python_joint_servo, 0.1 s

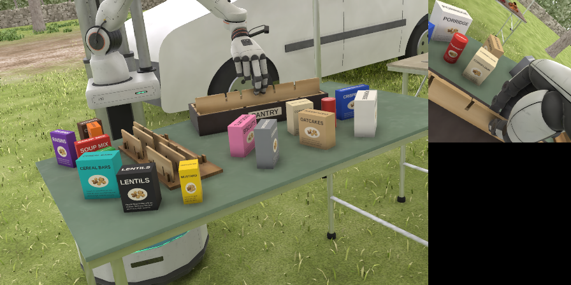R joints -61 33 99 -79 52 96, 500 503 116, 15 -1 -99, 99 -3 15, 1, tips 20 56 176, 33 78 177, 9 78 177, -15 61 79, -31 59 72. Torso joints 516. Base. Camera 1948 50 491, -92 17 -34, 23 97 -12
arm.servo_j([-1.067, 0.574, 1.732, -1.372, 0.914, 1.680])
arm.gripper.move(0.001)
arm.move_thumb(0.020, 0.056, 0.176)
arm.move_index(0.033, 0.078, 0.177)
arm.move_middle(0.009, 0.078, 0.177)
arm.move_ring(-0.015, 0.061, 0.079)
arm.move_little(-0.031, 0.059, 0.072)
torso.move(0.516)
base.move(0.000, 0.000, 0.000)

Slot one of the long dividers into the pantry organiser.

arm.servo_j([-1.067, 0.590, 1.735, -1.387, 0.905, 1.707])
arm.gripper.move(0.000)
arm.move_thumb(0.021, 0.073, 0.170)
arm.move_index(0.032, 0.070, 0.175)
arm.move_middle(0.008, 0.071, 0.174)
arm.move_ring(-0.014, 0.060, 0.079)
arm.move_little(-0.031, 0.059, 0.073)
